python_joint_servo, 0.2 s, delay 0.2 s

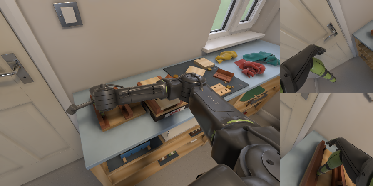R joints 74 28 -83 110 24 -84 80, 535 -44 76, 27 1 -96, 96 4 27, 96, tips 17 -13 123, 24 106 124, 6 106 125, -10 40 66, -21 39 59. L joints 110 65 -73 102 83 -92 35, 477 331 318, 0 -1 -100, -100 0 0, 96, tips 15 12 123, 21 -106 124, 4 -106 125, -13 -107 122, -28 -104 102. Torso joints 342. Base. Camera 93 -36 516, 65 -33 -68, -45 -89 0
right.servo_j([1.284, 0.491, -1.451, 1.926, 0.428, -1.460, 1.394])
right.gripper.move(0.096)
right.move_thumb(0.017, -0.013, 0.123)
right.move_index(0.024, 0.106, 0.124)
right.move_middle(0.006, 0.106, 0.125)
right.move_ring(-0.010, 0.040, 0.066)
right.move_little(-0.021, 0.039, 0.059)
left.servo_j([1.914, 1.138, -1.280, 1.775, 1.457, -1.610, 0.618])
left.gripper.move(0.096)
left.move_thumb(0.015, 0.012, 0.123)
left.move_index(0.021, -0.106, 0.124)
left.move_middle(0.004, -0.106, 0.125)
left.move_ring(-0.013, -0.107, 0.122)
left.move_little(-0.028, -0.104, 0.102)
torso.move(0.342)
base.move(0.000, 0.000, 0.000)

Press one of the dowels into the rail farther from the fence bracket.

right.servo_j([1.241, 0.496, -1.488, 1.920, 0.343, -1.435, 1.427])
right.move_thumb(0.020, -0.011, 0.124)
right.move_middle(0.006, 0.107, 0.125)
left.servo_j([1.914, 1.133, -1.280, 1.770, 1.456, -1.610, 0.617])
left.move_thumb(0.015, 0.011, 0.123)
